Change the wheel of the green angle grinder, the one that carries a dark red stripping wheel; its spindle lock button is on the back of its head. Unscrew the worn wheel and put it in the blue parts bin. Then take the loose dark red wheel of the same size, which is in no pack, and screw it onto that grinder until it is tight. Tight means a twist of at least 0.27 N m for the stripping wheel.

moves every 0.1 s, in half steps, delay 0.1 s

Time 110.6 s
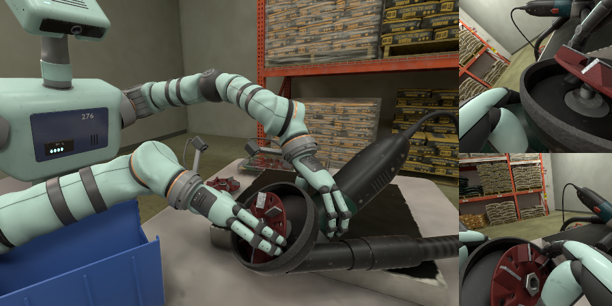C516 R510553333578558525535493406081t513476596i518601597m503601599e402540312 L535556340501599489454511588056t498493602i520426606m505424605e488498427

Rt501527509i499479507m500487504
Rt501528509
Ri499481506
Rm501487503
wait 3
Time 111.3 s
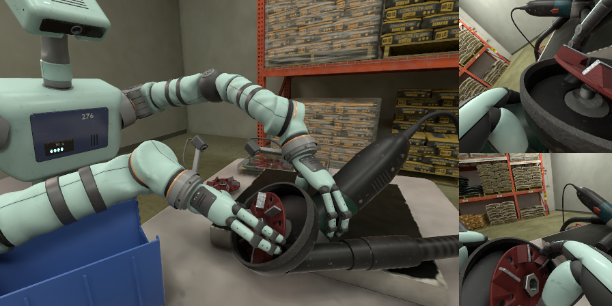C516 R510552333578558525535493407081t513478597i518599598m503599600e402540312 L535556340501599489454511588056t498493602i520426606m505424605e488499427

hold
Re506480495
Re511452486
Re513434485 Lt513455487
R503500505e514430488
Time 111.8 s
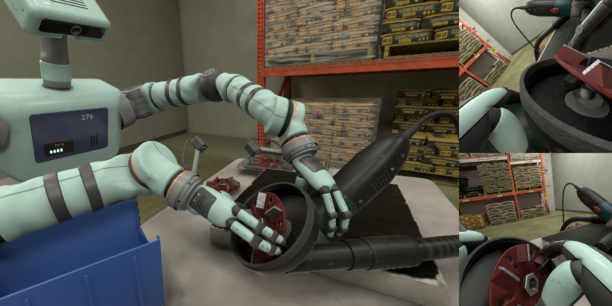C516 R510553333578558525535493407081t514478597i518599598m504599600e402535309 L535556340501599489454511588056t498493602i520426606m505424605e489498428

R503502505e517428494
Re518428500
R502502504e514448506
Re511478508
